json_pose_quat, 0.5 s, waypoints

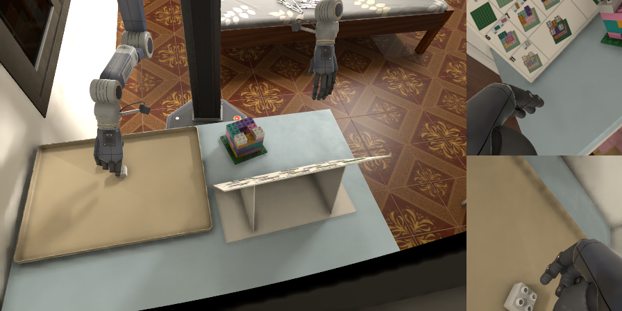R 591 -244 53, 4 -20 -98, 98 17 0, 23, tips 15 20 124, 15 73 126, 6 44 74, -10 40 66, -21 39 60. L 303 411 132, 0 0 -100, -100 0 0, 96, tips 15 12 123, 21 -106 124, 4 -106 125, -12 -107 122, -28 -104 102. Base. Camera 1063 81 836, -55 4 -84, 2 100 4
{"right": {"position": [0.591, -0.244, 0.053], "rotation": [0.081, 0.640, 0.762, -0.066], "gripper": 0.023, "thumb": [0.015, 0.020, 0.124], "index": [0.015, 0.073, 0.126], "middle": [0.006, 0.044, 0.074], "ring": [-0.010, 0.040, 0.066], "little": [-0.021, 0.039, 0.060]}, "left": {"position": [0.303, 0.411, 0.132], "rotation": [0.001, 0.708, -0.707, -0.002], "gripper": 0.096, "thumb": [0.015, 0.012, 0.123], "index": [0.021, -0.106, 0.124], "middle": [0.004, -0.106, 0.125], "ring": [-0.012, -0.107, 0.122], "little": [-0.028, -0.104, 0.102]}, "base": [0.000, 0.000, 0.000]}

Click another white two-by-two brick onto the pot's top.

{"right": {"position": [0.591, -0.243, 0.027], "rotation": [0.081, 0.643, 0.759, -0.067], "thumb": [0.014, 0.020, 0.124], "middle": [0.006, 0.043, 0.074], "ring": [-0.010, 0.041, 0.065]}, "left": {"rotation": [0.000, 0.708, -0.707, -0.002], "ring": [-0.013, -0.107, 0.122]}}
